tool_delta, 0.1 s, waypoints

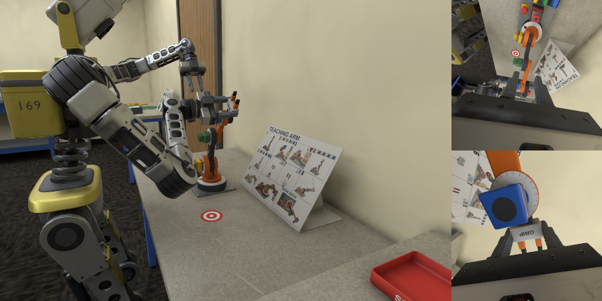R 21 121 919, 94 0 33, -24 -69 69, 55. L -128 73 1173, 22 86 -46, 91 -1 41, 32. Base. Camera 1242, 0 29 96, 100 1 0

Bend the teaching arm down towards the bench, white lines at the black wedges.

R497429481506493530485 L499500500500500500500 B500500500
